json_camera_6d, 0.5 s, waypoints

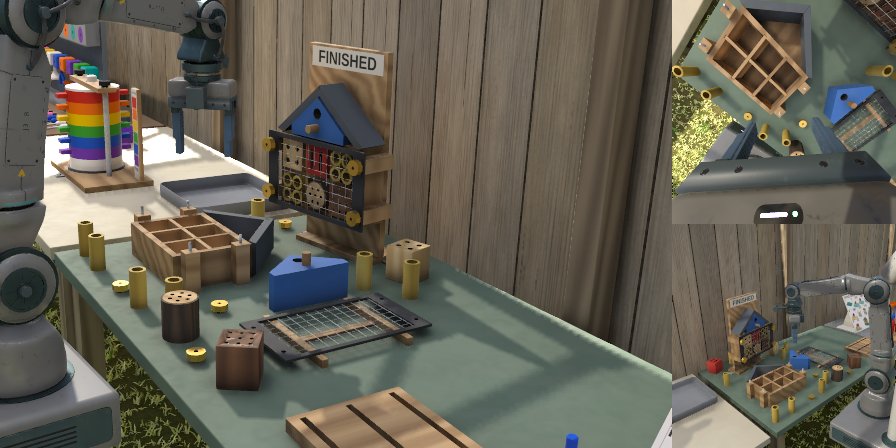R -234 -135 1532, -2 95 31, 99 7 -15, 78. Base. Camera 597, 3 -95 -30
{"arm": {"position": [-0.234, -0.135, 1.532], "rotation": [0.164, -0.301, 0.939, 0.986, 0.072, -0.149], "gripper": 0.078}, "base": [0.000, 0.000, 0.000]}

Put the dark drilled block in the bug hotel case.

{"arm": {"position": [-0.180, -0.055, 1.356], "rotation": [0.109, -0.297, 0.949, 0.994, 0.061, -0.095], "gripper": 0.078}, "base": [0.000, 0.000, 0.000]}
